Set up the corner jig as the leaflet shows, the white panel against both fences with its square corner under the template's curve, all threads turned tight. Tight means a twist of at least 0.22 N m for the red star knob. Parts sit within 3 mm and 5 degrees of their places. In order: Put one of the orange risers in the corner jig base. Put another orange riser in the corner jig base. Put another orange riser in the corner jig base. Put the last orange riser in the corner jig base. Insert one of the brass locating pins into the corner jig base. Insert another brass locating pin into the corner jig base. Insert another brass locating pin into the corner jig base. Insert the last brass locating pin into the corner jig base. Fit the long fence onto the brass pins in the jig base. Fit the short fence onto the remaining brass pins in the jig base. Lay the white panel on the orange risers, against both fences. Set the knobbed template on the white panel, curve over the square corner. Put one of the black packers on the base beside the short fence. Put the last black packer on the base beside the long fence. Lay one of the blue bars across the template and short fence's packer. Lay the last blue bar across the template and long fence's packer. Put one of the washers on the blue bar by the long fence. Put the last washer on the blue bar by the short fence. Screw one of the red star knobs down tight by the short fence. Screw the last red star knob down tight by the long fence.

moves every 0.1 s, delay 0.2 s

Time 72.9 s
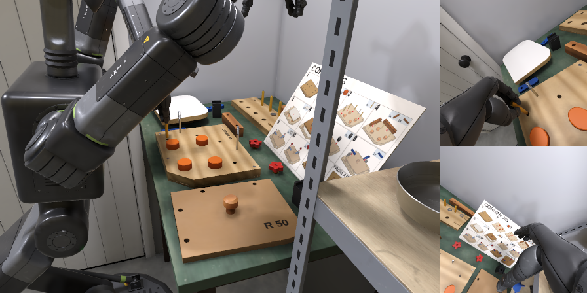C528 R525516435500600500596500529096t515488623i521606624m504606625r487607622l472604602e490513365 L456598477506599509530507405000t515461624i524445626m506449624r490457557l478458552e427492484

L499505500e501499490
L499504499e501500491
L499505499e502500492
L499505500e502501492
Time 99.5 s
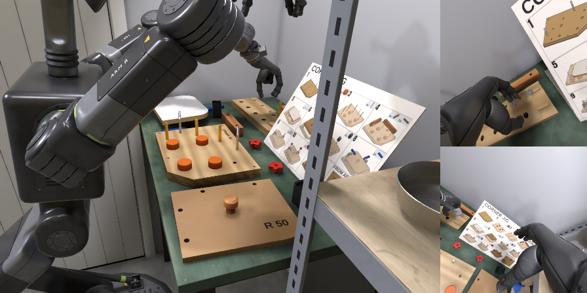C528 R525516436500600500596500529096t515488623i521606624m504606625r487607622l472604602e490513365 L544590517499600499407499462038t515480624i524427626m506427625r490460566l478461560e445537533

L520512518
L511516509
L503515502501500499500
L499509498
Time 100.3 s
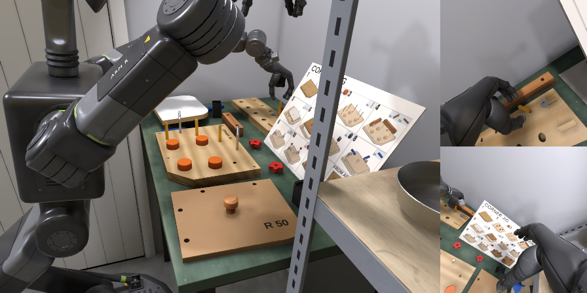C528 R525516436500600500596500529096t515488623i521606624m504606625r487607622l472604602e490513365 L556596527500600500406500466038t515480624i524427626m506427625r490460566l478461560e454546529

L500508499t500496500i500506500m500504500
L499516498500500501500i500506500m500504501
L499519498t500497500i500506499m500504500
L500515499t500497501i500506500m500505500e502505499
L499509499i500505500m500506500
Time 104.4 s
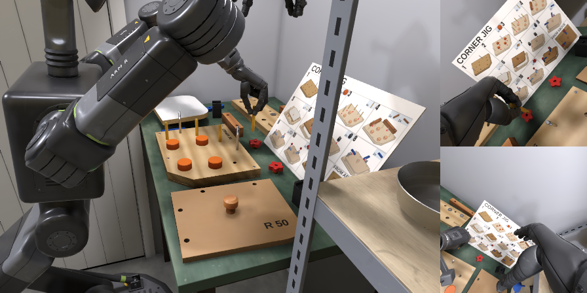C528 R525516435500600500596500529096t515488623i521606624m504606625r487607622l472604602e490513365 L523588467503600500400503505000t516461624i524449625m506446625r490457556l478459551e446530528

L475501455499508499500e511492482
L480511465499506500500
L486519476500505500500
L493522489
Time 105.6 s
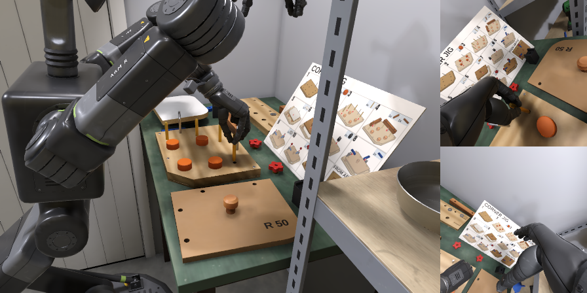C528 R525516435500600500596500529096t515488623i521606624m504606625r487607622l472604602e490513365 L508598441504600499403504523000t516461624i524450625m506446625r490457556l478459551e454529518

L500499498502500499500
hold
L499501500
L499503500
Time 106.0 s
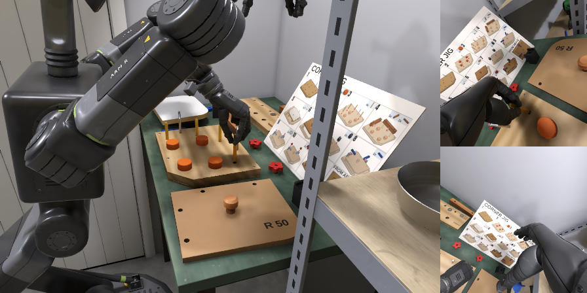C528 R526516435500600500596500529096t515488623i521606624m504606625r487607622l472604602e490513365 L509598440504600501403504523000t516461624i524450625m506446625r490457556l478459551e455529517

L499504500
L499504500
L499505500
L499505500e501500498
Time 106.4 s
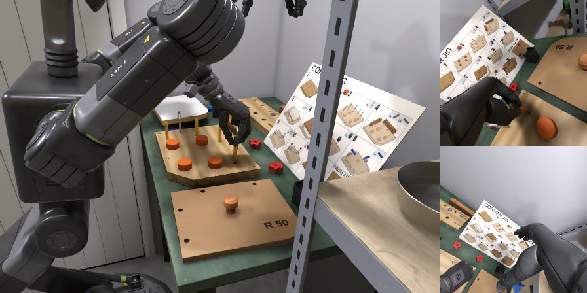C528 R526516435500600500596500529096t515488623i521606624m504606625r487607622l472604602e490513365 L509599440504600502403504523000t516461624i524450625m506446625r490457556l478459551e456529517

L499504500
L499504500
L499504500
L499504500
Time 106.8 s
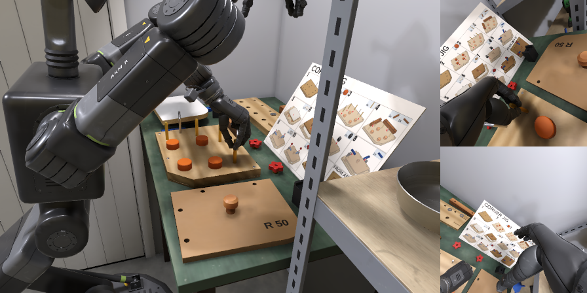C528 R526516435500600500596500529096t515488623i521606624m504606625r487607622l472604602e490513365 L509602440504600502403504523000t516461624i524450625m506446625r490457556l478459551e456530516

L499504500
L499505500
L499505500
L499504500
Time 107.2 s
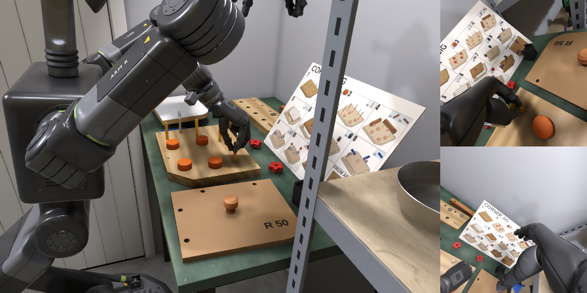C528 R526516435500600500596500529096t515488623i521606624m504606625r487607622l472604602e490513365 L509604440504600501403504523000t516461624i524450625m506446625r490457556l478459551e457531516

L499502500
hold
hold
L499501500t498494498i499501500m500505498
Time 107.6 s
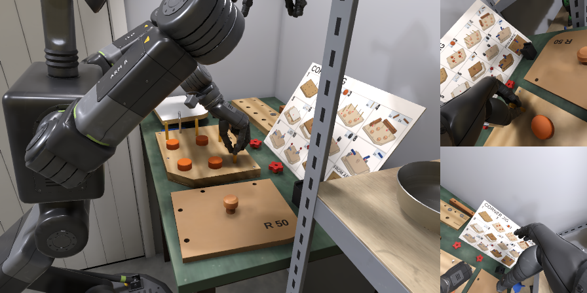C528 R525516435500600500596500529096t515488623i521606624m504606625r487607622l472604602e490513365 L509605440505600501403504523000t515461624i524450625m506446625r490457556l478459551e458532516

L499500500t499498499i500501500m500502499
Lt500501500i500499500m500499500
Lt500501500m500499500
Lt500501500i500497500m500498500
L499497500t500502500i500497500m500497500
L499485500t500506500i500492500m500494500r500501501l500501501
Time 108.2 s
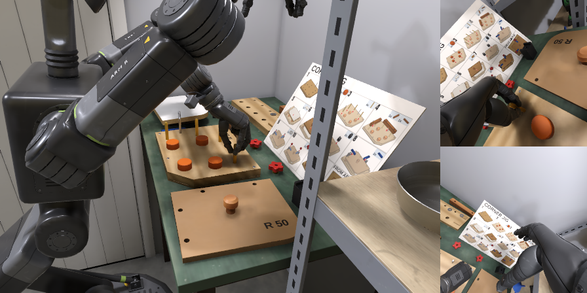C528 R526516435500600500596500529096t515488623i521606624m504606625r487607622l472604602e490513365 L509606440504600501403504523001t515463624i524449625m506444626r490457556l478459551e458532516

L499470500t500511500i500484500m500488500r500501502l501502503
L500458503t500515500m500486500r500502506l501502505e485480501
L503452507500499499500t500517500i500482500m500484500r500501504e482479503
L511456519500497499500t500513500i500486500m500488500e482486508
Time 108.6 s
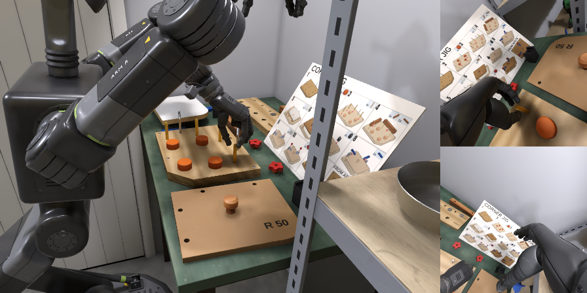C528 R526516435500600500596500529096t515488623i521606624m504606625r487607622l472604602e490513365 L509598440504600502403504523020t515471624i524437625m506435625r490458558l478460553e456530517

L519466532500495498500t500507500r500500502l500500502
L525478541500493497500
L527490546500493497500r500500502l500500502
L528497548500493497500r500500502
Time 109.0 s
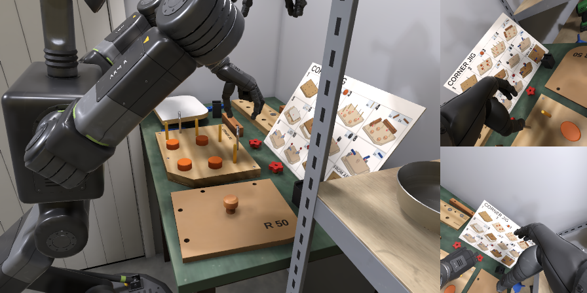C528 R525516435500600500596500529096t515488623i521606624m504606625r487607622l472604602e490513365 L515581450507600502402506517050t515486624i524421625m506420625r490459562l478461557e448524521

L528499547500492496500r500500502l501500502e493510514
L528499546500492496500r500500502e494508511
L528499547500492496500e497509509
L528499547500492497500r500501501
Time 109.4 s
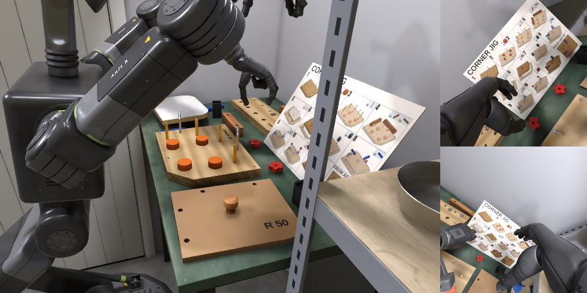C528 R526516436500600500596500529096t515488623i521606624m504606625r487607622l472604602e490513365 L528580471511599502401511506051t515486624i524420625m506420625r490459564l479461559e444528528

L528499547500492496500
L529500547500492496500
L529499547500492496500
L528498546500493496500e506509500
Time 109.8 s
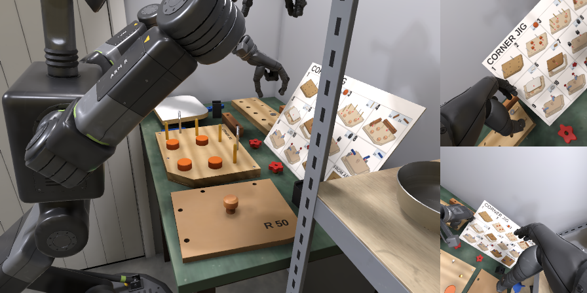C528 R525516436500600500596500529096t515488623i521606624m504606625r487607622l472604602e490513365 L542580491515599503401516494051t515486624i524420625m506420625r490460566l479461559e443533532

L527499546501493496500
L528500546501492496500
L528503545500492496500
L528510544500492496500
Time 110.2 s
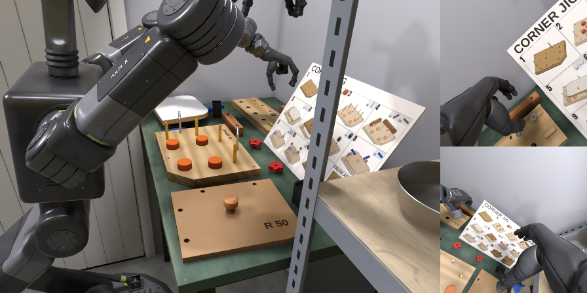C528 R525516436500600500596500529096t515488623i521606624m504606625r487607622l472604602e490513365 L555580512520598505403520483051t515486624i524420625m506420625r490460566l479461559e446537532

L526518540500493497500
L520531532500495497500e518521492
L514541522501496497500
L507543510
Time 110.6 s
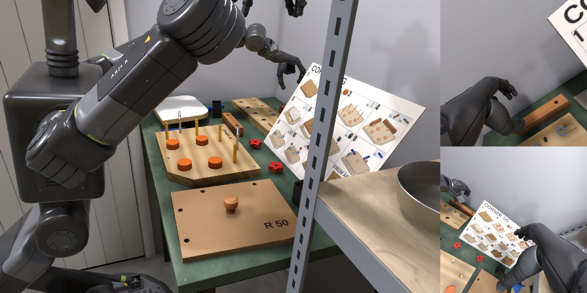C528 R526516436500600500596500529096t515488623i521606624m504606625r487607622l472604602e490513365 L567586531523597507407524473051t515486624i524420625m506420625r490460566l479461559e453545530

L502541502500499499500
L499531499
L498522498
L499511499
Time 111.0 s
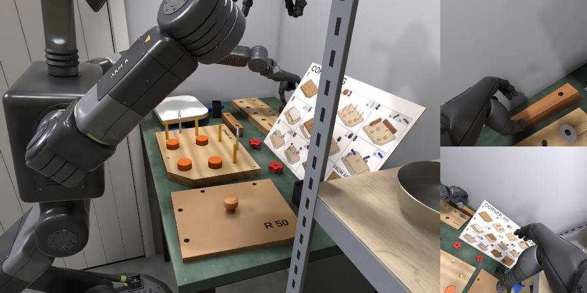C528 R526516436500600500596500529096t515488623i521606624m504606625r487607622l472604602e490513365 L570604535524597507408525470051t515486624i524420625m506420625r490460566l479461559e457554529

hold
hold
hold
L498506498t500497500i499503500m500503500
L498514497t500495500i499505500m500505500
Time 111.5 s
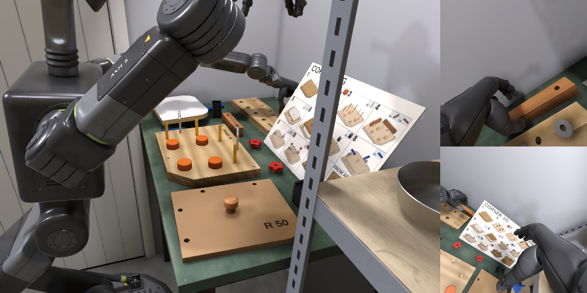C528 R525516436500600500596500529096t515488623i521606624m504606625r487607622l472604602e490513365 L570609535525597508408526470051t515486624i524420625m506420625r490460566l479461559e457557529

L499517498t500495500i500505500m500505500e504505497
L499513498t500495500i500505500m500505500e505503497
L499506499t500496500i500505500m500505500e502502498
Lt500497500i500505500m500505500e501503499
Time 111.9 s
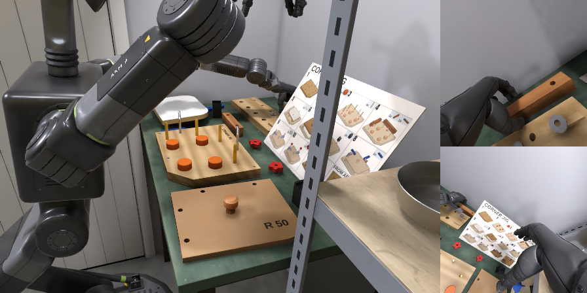C528 R525516436500600500596500529096t515488623i521606624m504606625r487607622l472604602e490513365 L570614535525597508408526470042t515482624i524425625m506424625r490460566l479461559e458559529

Lt500497500i500505500m500505500
Lt500496500i500505500m500505500
L499499499t500496500i500505500m500506500
Lt500496499i500502499m500503499
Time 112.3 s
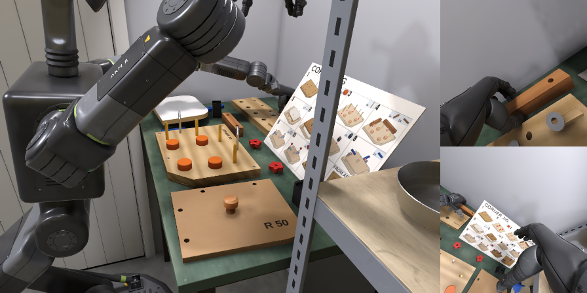C528 R525516436500600500596500529096t515488623i521606624m504606625r487607622l472604602e490513365 L570616535525597508408526470031t515476624i524430625m506430626r490460566l479461559e458560529

Lt501486496i499507498m500507497r500499498l500500498
Lt502475492i498511497m500511495r500500497
Lt503472490i498513496m500513494r500500497l501500497
Li498514496m499514495r500500497
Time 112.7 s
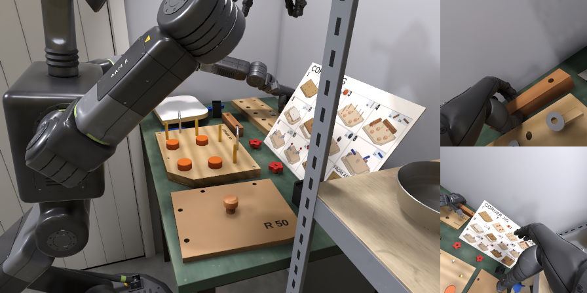C528 R525516436500600500596500529096t515488623i521606624m504606625r487607622l472604602e490513365 L570616535525597508408526470026t515474624i524433625m506433625r490460565l479461558e458560529

Lt503473491r500500497l501499497
Lm499514495r500500497
Lr500500497l500500498
L499497499r500499497l500500498
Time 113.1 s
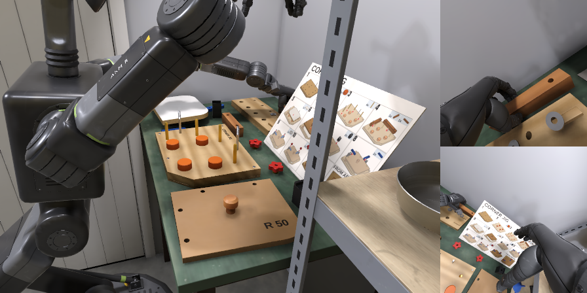C528 R525516436500600500596500529096t515488623i521606624m504606625r487607622l472604602e490513365 L570616534525597508408526470025t515473624i523433625m506433625r490460561l479460555e458560529

L499488499
L499476499
L499463499r499499498l500499499
L497454498
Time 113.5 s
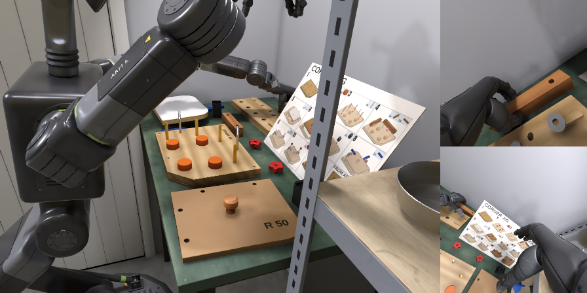C528 R526516436500600500596500529096t515488623i521606624m504606625r487607622l472604602e490513365 L570613535525597508408526470025t515474624i523433625m506434625r491459558l479460553e458559529

L493448493
L487450486m500513495r500498499l500499499e490472502
L479456476
L471463468
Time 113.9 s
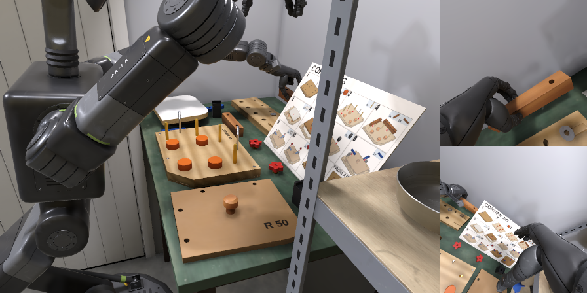C528 R525516436500600500596500529096t515488623i521606624m504606625r487607622l472604602e490513365 L568595533525597508408526470025t515474624i523434625m506434625r490458556l478459552e455552530

L466474464
L463482462e478480508
L462489459500501501500e482482505
L462492458e484486504
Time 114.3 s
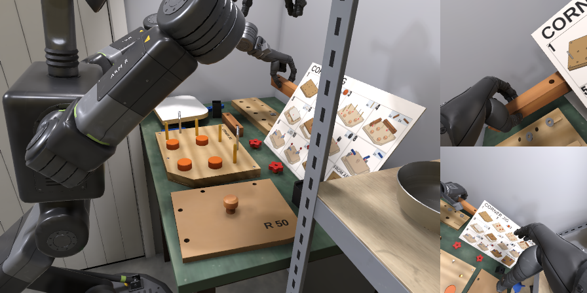C528 R525516436500600500596500529096t515488623i521606624m504606625r487607622l472604602e490513365 L555581520525596508408526470025t515474624i523434625m506434625r490457556l478458551e446540533

L461494457e486487502
L461495457e489486499
L461495457
L461495457
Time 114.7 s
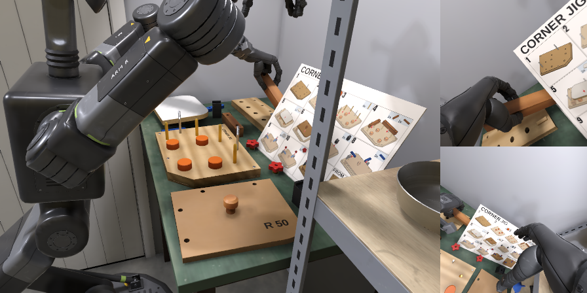C528 R526516436500600500596500529096t515488623i521606624m504606625r487607622l472604602e490513365 L539578503525596508408526471024t516473624i523433625m506435625r490457556l478458551e438533536

L461496457t500473490m499511495
L462495458e498485491
L462495458e500482487
L462497458e503483485
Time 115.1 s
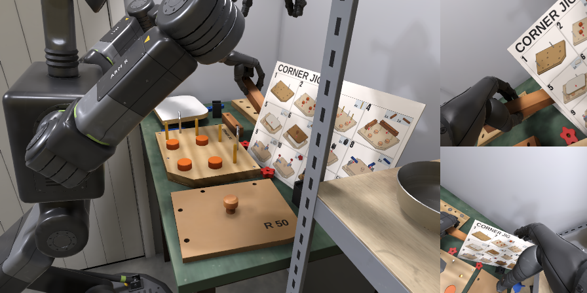C528 R525516436500600500596500529096t515488623i521606624m504606625r487607622l472604602e490513365 L522577485525596508408526471024t517473624i523433625m506435625r490457556l478458551e435527534

L463503459e506484483
L467512464499501501500e510489482
L478522476e514498487
L488531487500501501500t499473490i500514496m500511496e517506492
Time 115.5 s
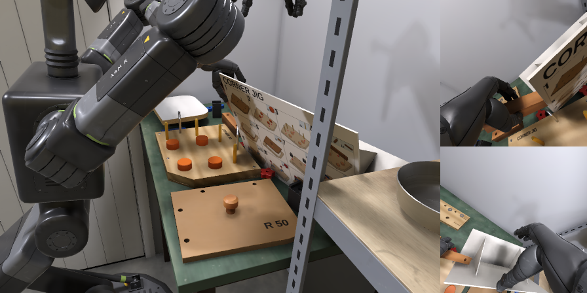C528 R525516435500600500596500529096t515488623i521606624m504606625r487607622l472604602e490513365 L506577468525596508408526471024t516473624i523433625m506435625r490457556l478458551e436520528

L495529495e515510496
L498522498t495472490i500516496m500508498e511510499
L499512498e506505500
L500507498
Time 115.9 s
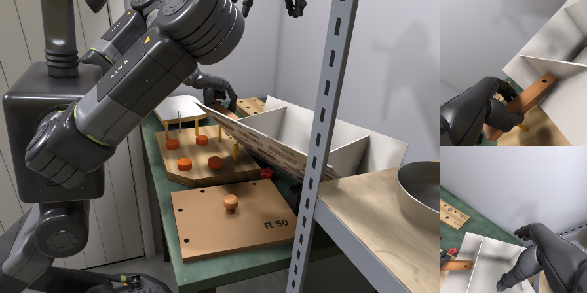C528 R526516436500600500596500529096t515488623i521606624m504606625r487607622l472604602e490513365 L501588464526596508408527471025t518474624i524432625m505436624r490457556l478458551e442521523

hold
hold
Lt497472490l501502502
Li499510497
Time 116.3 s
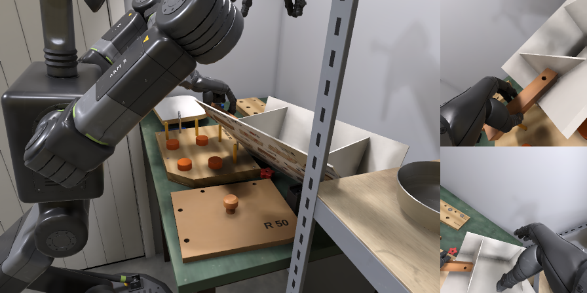C528 R525516436500600500596500529096t515488623i521606624m504606625r487607622l472604602e490513365 L501590464526596508408527471025t516474624i524431626m505436624r490457556l478458551e443522523

hold
Li499511497l502502502
hold
hold
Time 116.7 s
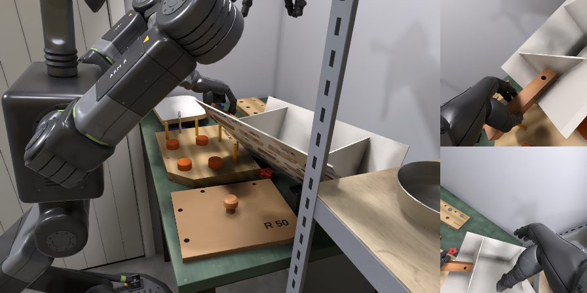C528 R525516436500600500596500529096t515488623i521606624m504606625r487607622l472604602e490513365 L501590464526596508408527471026t516474624i524430625m505436625r490457556l479460553e444522523

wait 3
L501502498498503503500
L501503498497505505500
L501503498496507506500
L502503498496507506500
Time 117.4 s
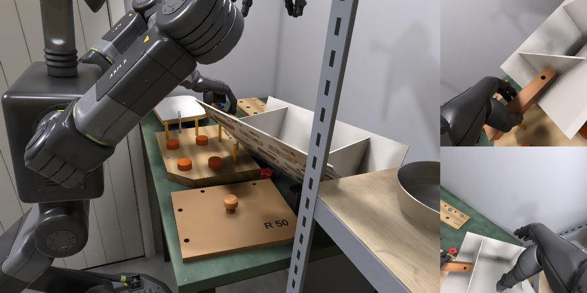C528 R525516436500600500596500529096t515488623i521606624m504606625r487607622l472604602e490513365 L501590464524597506407524472026t516474624i524430625m505435625r490457556l480462554e443522524

L502503498496507506500
L501503497496507506500
L501503497496506506500
L501501497496507505500
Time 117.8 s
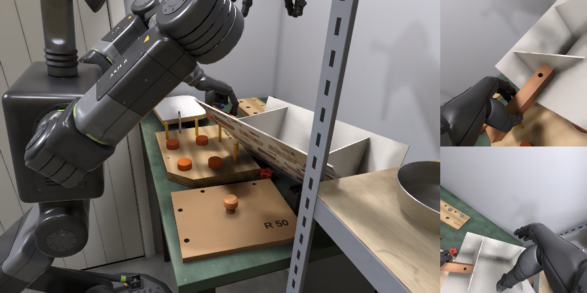C528 R525516436500600500596500529096t515488623i521606624m504606625r487607622l472604602e490513365 L502591464517599499404516478026t516474624i524429626m505435625r490457556l480462554e441525529

L501500496496507505500
L501500496496507505500
L502501495495508505500
L502501495495508505500
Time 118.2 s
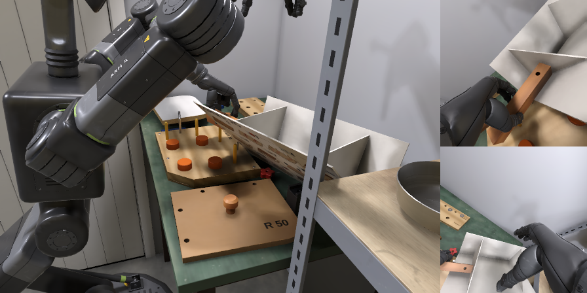C528 R525516436500600500596500529096t515488623i521606624m504606625r487607622l472604602e490513365 L502592464509599492402508483027t517474624i523428626m505435625r490457556l480462554e439528533

L502500495496507505500i500510498l499500500
L501500495496508505500i500509498e497505505
L502500495495508504500e497506505
L502500495495508504500i501511498
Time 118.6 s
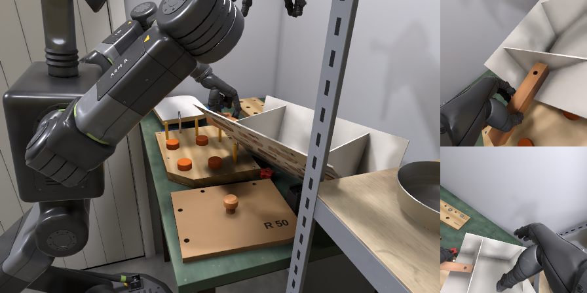C528 R525516436500600500596500529096t515488623i521606624m504606625r487607622l472604602e490513365 L502593464501599486401500490028t517474624i523426626m505435625r490457556l479462554e437531535

L502500495495507504500
L502500495496507504500
hold
L501501494498504501500
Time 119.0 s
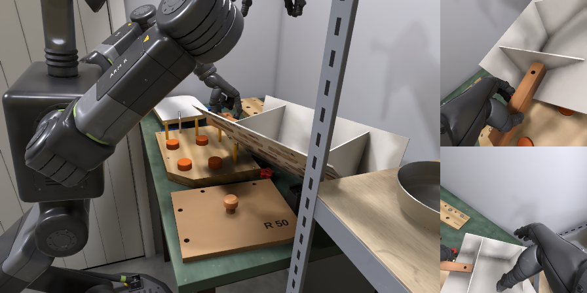C528 R525516436500600500596500529096t515488623i521606624m504606625r487607622l472604602e490513365 L502593464494598480400493497028t518474624i523425626m505435625r490457556l478462554e436533537

hold
hold
L500501493501506500500
L501501492501509500500
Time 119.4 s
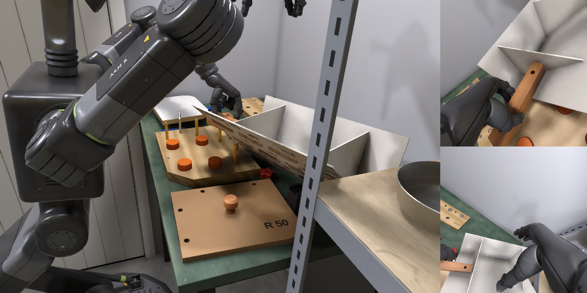C528 R525516436500600500596500529096t515488623i521606624m504606625r487607622l472604602e490513365 L502593464492597478400491499029t518474624i523425626m505435625r490457556l478462554e436534538

L501500492501510499500
L500500492501510499500
L500500492502510499500
L500500491502510500500
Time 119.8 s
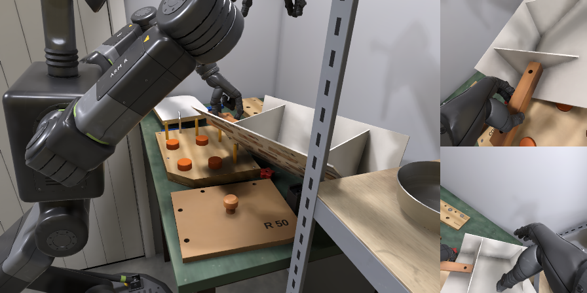C528 R525516436500600500596500529096t515488623i521606624m504606625r487607622l472604602e490513365 L503593464491598482401492506030t519475624i522424626m505435625r490457556l478462554e437535538

L500500491501510500500
L500500491501510499500
L500500491501511499500
L500500490501511500500t493477493m501508497
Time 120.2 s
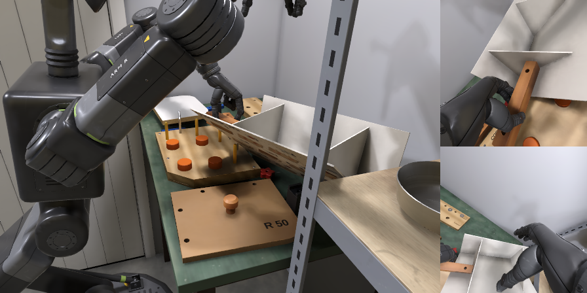C528 R525516436500600500596500529096t515488623i521606624m504606625r487607622l472604602e490513365 L503594463490598486401492515030t521475624i521423626m505436625r490457556l478462554e438535537

L500500490501510500500
L500500490501510499500t492476492i502508499
hold
L499500491500506500500
